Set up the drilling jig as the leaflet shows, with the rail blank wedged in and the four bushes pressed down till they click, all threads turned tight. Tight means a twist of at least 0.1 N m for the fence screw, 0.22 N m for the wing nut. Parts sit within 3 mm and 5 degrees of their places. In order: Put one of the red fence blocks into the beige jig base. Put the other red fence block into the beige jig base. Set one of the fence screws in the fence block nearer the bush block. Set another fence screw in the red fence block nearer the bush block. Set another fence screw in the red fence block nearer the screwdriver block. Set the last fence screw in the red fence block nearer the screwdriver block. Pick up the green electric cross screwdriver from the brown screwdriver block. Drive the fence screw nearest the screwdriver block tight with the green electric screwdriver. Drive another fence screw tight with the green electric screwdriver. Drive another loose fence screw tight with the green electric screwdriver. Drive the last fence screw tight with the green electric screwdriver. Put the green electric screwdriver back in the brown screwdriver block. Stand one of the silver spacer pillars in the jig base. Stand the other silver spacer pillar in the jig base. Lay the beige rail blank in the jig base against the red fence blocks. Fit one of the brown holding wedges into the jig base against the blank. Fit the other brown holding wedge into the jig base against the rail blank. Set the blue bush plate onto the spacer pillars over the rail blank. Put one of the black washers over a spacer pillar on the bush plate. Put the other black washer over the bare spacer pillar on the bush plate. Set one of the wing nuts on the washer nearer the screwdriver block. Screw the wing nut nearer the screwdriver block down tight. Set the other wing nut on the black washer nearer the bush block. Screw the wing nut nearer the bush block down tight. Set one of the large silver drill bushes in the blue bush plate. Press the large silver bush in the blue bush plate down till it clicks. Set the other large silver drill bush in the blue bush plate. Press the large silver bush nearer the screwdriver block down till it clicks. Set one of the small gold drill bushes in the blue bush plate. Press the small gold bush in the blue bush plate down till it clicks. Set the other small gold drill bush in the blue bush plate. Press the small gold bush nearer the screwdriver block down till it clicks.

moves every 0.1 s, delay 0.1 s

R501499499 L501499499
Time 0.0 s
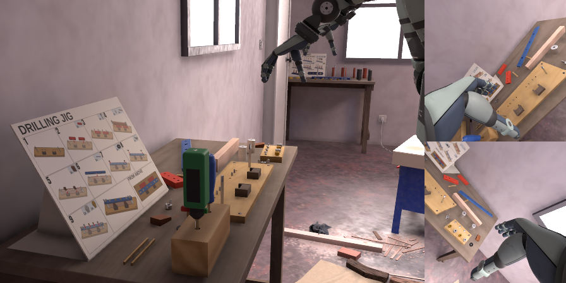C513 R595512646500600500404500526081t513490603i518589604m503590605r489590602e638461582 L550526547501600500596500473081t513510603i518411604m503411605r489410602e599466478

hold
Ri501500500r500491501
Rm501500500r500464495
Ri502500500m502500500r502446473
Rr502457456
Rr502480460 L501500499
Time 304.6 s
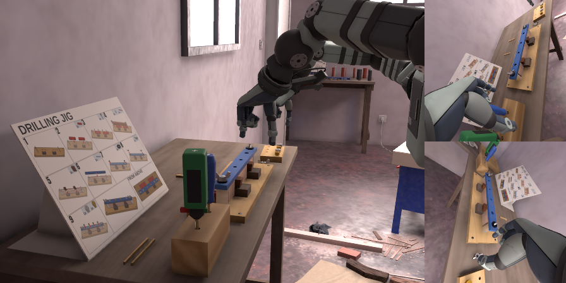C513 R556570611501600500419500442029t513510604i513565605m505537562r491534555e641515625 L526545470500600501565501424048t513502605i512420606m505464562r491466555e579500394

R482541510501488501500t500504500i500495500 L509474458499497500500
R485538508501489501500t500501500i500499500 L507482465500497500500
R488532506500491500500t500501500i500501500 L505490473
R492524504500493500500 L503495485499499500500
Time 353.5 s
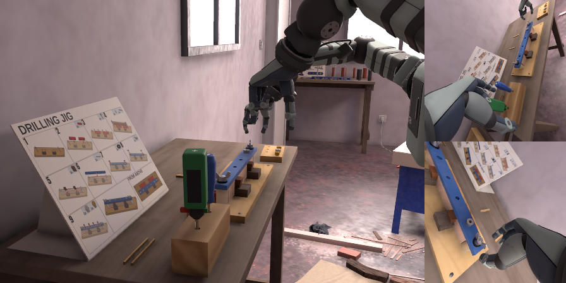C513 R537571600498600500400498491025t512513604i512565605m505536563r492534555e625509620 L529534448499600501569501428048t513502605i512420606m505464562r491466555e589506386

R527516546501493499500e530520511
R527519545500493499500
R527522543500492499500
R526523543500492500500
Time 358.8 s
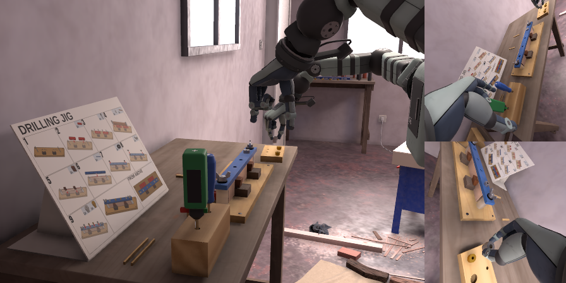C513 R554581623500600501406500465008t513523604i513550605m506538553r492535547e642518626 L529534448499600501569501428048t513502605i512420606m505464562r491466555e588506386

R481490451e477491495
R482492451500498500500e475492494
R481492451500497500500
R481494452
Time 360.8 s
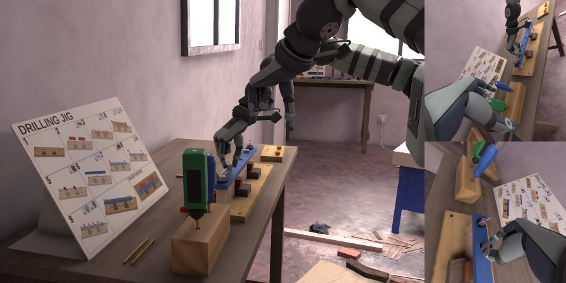C513 R512577526500600501413501451008t514524604i513550606m506538553r492537546e583508583 L529534448499600501569501428048t513502605i512420606m505464562r491466555e589506386

hold
hold
hold
hold
hold
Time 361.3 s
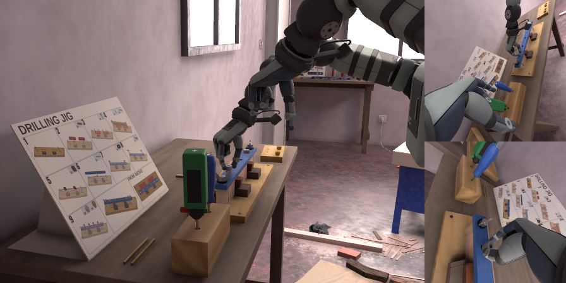C513 R512578525500600501413500451008t514524604i513550606m506538553r492537546e583508582 L529534448499600501569501428048t513502605i512420606m505464562r491466555e589506386

R502500502
hold
R501499502
hold
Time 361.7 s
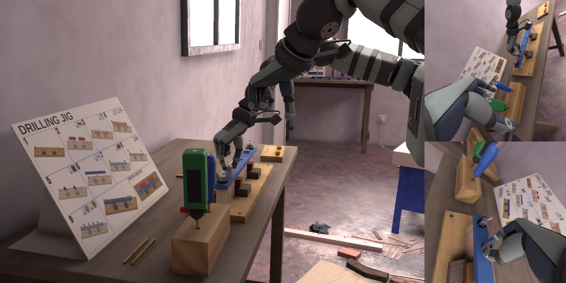C513 R512578526500600501413500451008t514524604i513550606m506538553r492537546e583508582 L529534448499600501569501428048t513502605i512420606m505464562r491466555e589506386

hold
Rt500512496i502487495
R501499499501500501500
R501499497502500502500
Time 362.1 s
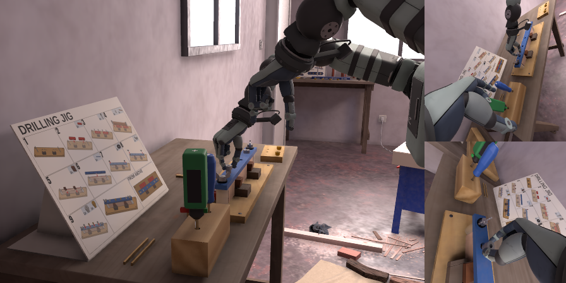C513 R512578526500600501413500451008t513524604i513550606m506538553r492537546e583508582 L529534448499600501569501428048t513502605i512420606m505464562r491466555e589506386

hold
hold
R501501501
R501503501
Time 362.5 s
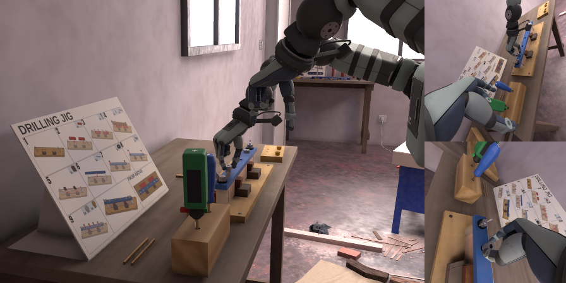C513 R512578525498600503413500451008t513523604i513550605m506538553r492537546e582508581 L529534448499600501569501428048t513502605i512420606m505464562r491466555e589506386

R501504501
R501504501
R501504501
R502505501
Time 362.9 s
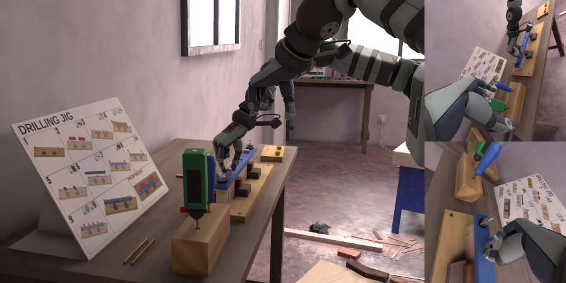C513 R512580525499600502413500451008t513523604i513550605m506538553r492537546e582509581 L529534448499600501569501428048t513502605i512420606m505464562r491466555e589506386

hold
hold
R501499501
hold
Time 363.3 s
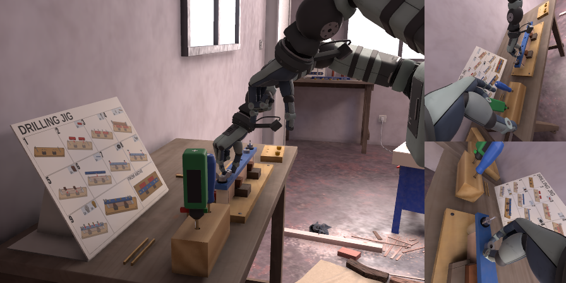C513 R512581525499600502413500451008t513524604i513550605m506538553r492537546e582509581 L529534448499600501569501428048t513502605i512420606m505464562r491466555e589506386

hold
Rt501511498i502489497
Rt501505499i501495499
Rt500499500i500500499
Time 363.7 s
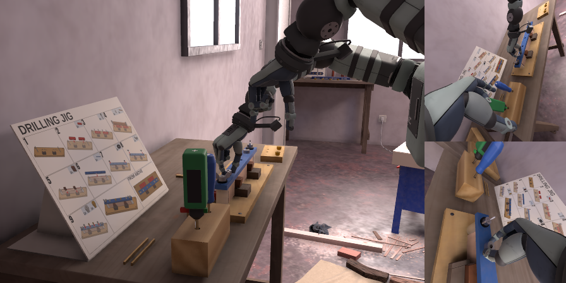C513 R512581525499600502413500451008t513524604i513551606m506538553r492537546e582509581 L529534448499600501569501428048t513502605i512420606m505464562r491466555e589506386

Ri500500499
Rt500499500i500500499
Rt500499500i500501500
Rt500498500i500502500
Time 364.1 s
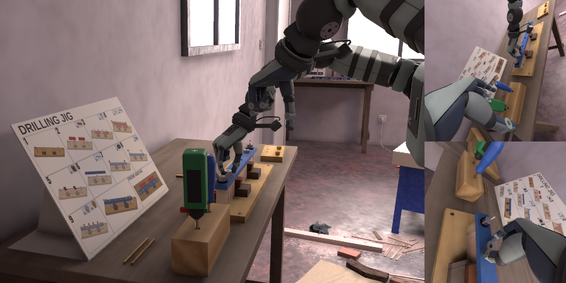C513 R512581525499600502413500451011t513522604i513552605m506538553r492537546e582509581 L529534448499600501569501428048t513502605i512420606m505464562r491466555e589506386

Rt500497500i499502500
Rt500498500m500500501
Rt500499500i500503500m500501503r500499504
Rt500501500i500503500m500499506
R501497501499500500500t500502500m500499503r500499504
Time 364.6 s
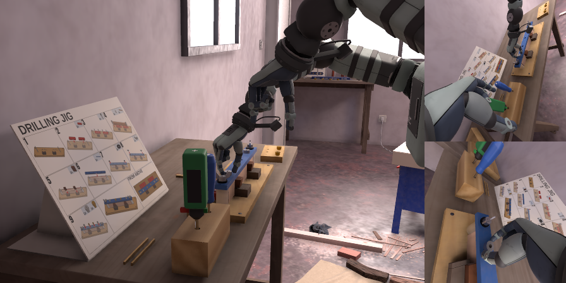C513 R512581525499600502413500451014t513519604i513555605m506538553r492536547e582509581 L529534448499600501569501428048t513502605i512420606m505464562r491466555e589506386

R502493502498500499500m500499505r500499504
R502491503m500500504r500499504
R502491502m500500504r500499504
R501494501
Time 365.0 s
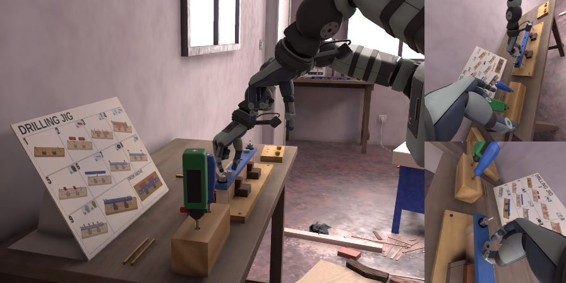C513 R512579526499600501413500451013t513521604i513557605m506537560r492535553e582509582 L529534448499600501569501428048t513502605i512420606m505464562r491466555e589506386

R501497500
hold
hold
Ri500499500
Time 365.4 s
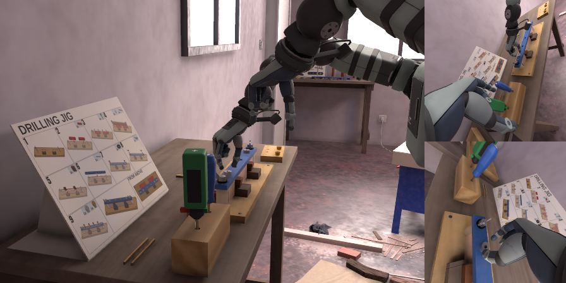C513 R512577526499600501413500451013t513521604i513557605m506537562r492534555e583508582 L529534448499600501569501428048t513502605i512420606m505464562r491466555e589506386

Rt500503500i500495500
R502499502t500504500
R502499502499500500500i500495500
Rt500503500i501495500
Rt500503500i501495500
